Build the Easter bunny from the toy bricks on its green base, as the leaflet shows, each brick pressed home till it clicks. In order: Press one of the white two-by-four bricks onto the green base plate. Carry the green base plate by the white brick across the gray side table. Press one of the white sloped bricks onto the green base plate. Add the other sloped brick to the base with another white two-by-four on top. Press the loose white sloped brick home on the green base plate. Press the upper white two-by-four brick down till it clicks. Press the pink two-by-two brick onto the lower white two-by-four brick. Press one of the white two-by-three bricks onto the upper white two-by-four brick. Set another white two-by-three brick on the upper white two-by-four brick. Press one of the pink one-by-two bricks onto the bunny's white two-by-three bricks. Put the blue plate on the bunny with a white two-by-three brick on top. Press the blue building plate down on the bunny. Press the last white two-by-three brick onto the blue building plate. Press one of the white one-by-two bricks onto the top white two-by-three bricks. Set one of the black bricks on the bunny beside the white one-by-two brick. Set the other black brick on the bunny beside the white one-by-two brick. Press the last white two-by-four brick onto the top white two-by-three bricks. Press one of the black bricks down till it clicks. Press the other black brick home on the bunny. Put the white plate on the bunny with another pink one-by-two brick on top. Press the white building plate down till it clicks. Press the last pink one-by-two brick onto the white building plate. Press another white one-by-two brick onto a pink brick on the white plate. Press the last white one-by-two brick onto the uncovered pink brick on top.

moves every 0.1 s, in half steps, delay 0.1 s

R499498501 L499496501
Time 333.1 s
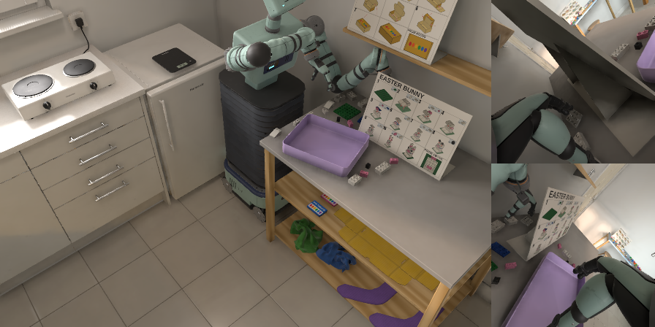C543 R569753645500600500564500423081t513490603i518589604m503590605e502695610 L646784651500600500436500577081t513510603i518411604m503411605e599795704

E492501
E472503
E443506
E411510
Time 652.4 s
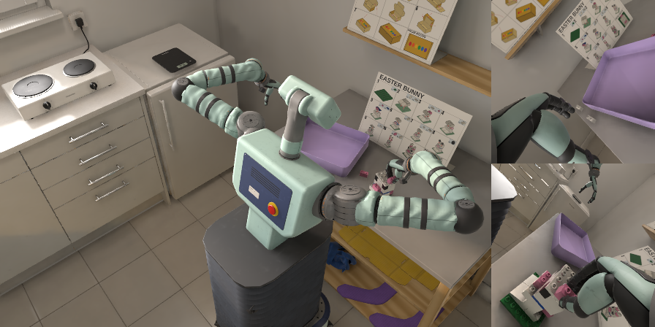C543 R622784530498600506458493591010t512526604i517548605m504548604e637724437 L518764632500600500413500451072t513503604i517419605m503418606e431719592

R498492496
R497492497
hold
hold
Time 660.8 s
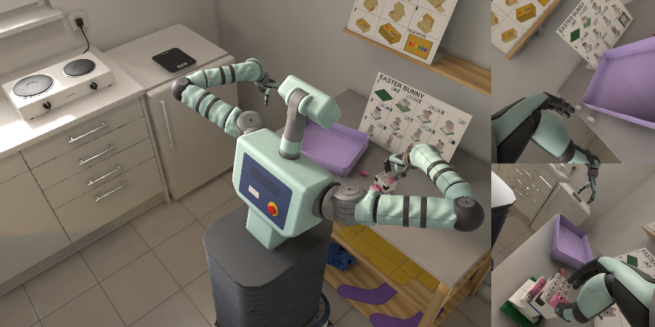C543 R621776530500600503459497591034t513517604i518563605m504563605e635721436 L518764632500600500413500451072t513503604i517419605m503418606e430719592

hold
hold
R494498510500504500500t500497500i500502500m500502500
R487496531497510500500
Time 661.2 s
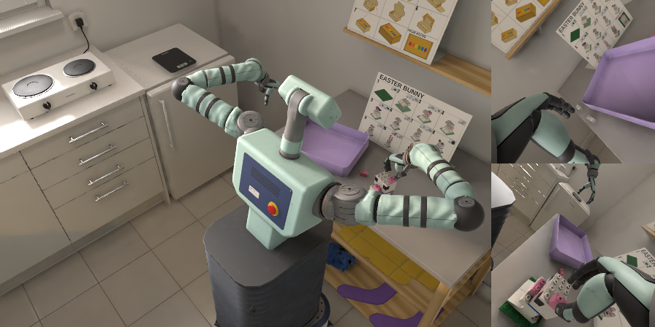C543 R621776530499600503460497592034t513517604i518563605m504563605e636721436 L518764632500600500413500451072t513503604i517419605m503418606e430719592

R478494560497518500500e514488567
R469494584497524497500
R462500594497530497500
R462510594498538499500
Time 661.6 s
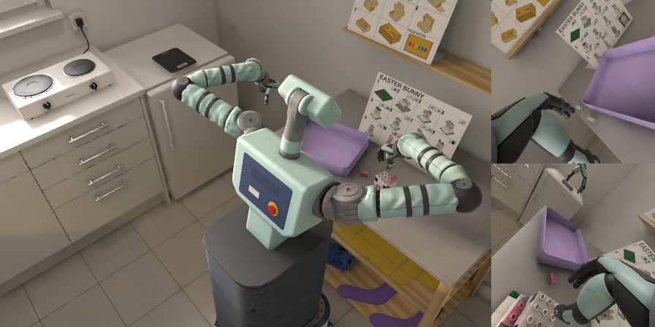C543 R616776545500600500474500597038t513514604i518565605m504565605e638718450 L518764633500600500413500451072t513503604i517419605m503418606e430719592

R467532579498546499500
R475558560498554499500
R483576545501560498500
R486586535504562498500
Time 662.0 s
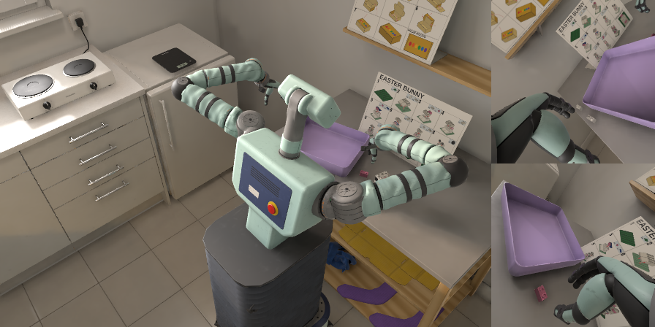C543 R610786562500600497511503599038t513514604i518565605m504565605e638718473 L518764633500600500413500451072t513503604i517419605m503418606e430719592

R489582525504552498500
R491570516503538500500
R495548506501520498500
R498526499501506498500
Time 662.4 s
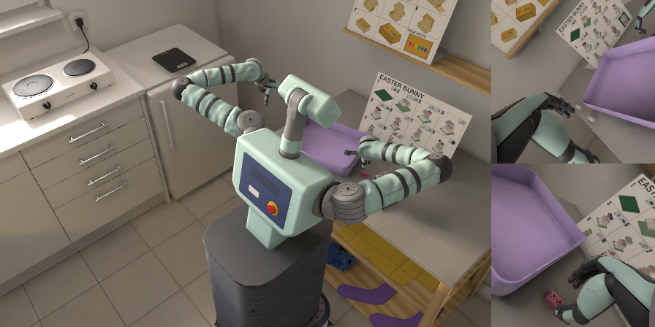C543 R607803567499600498544502590038t513514604i518565605m504565605e636730488 L518764633500600500413500451072t513503604i517419605m503418606e430719592

R500510497
hold
hold
R500504497t500503500i500498500m500497500
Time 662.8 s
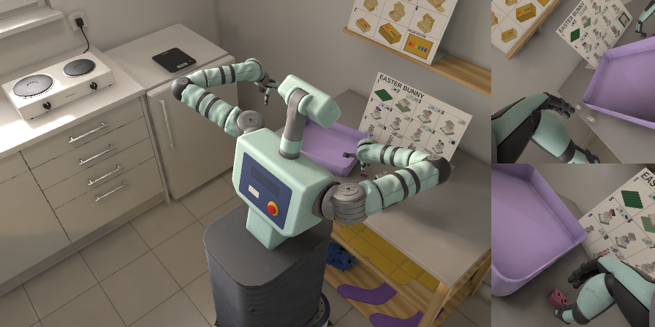C543 R607806568499600498545502589038t513514604i518565605m504565605e636733490 L518764633500600500413500451072t513503604i517419605m503418606e430719592

R500512497t500505500i500495500m500495500
R501520496t500505500m500495500
R501524496501500498500t500504500i500495500m500495500
R501520496t500504500i500496500m500495500
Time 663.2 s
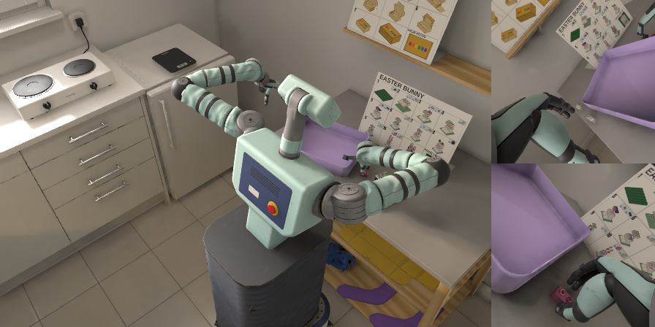C543 R608810567499600498545502589029t513518604i518560605m504560605e636735490 L518764633500600500413500451072t513503604i517419605m503418606e430719592

R501514496i500495500m500495500
Rt500503500i500495500m500495500
Rt500504500i500495500m500495500
Rt500504500i500495500m500495500
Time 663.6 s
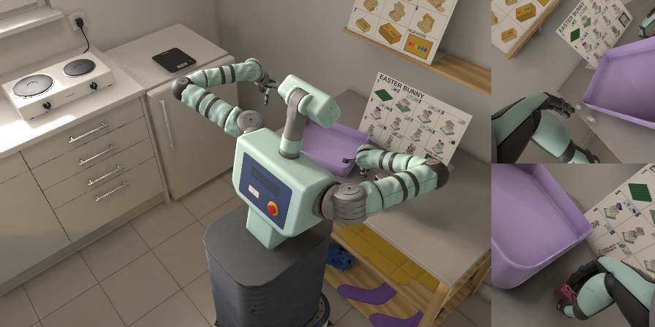C543 R608813567500600499545501589020t513522604i518554605m504554605e636738490 L518764633500600500413500451072t513503604i517419605m503418606e430719592

R500498497t500504500i500495500m500495500
Rt500504500i500495500m500495500
Rt500501500i500499500m500499500
R500496497t500505499i500497499m500499499
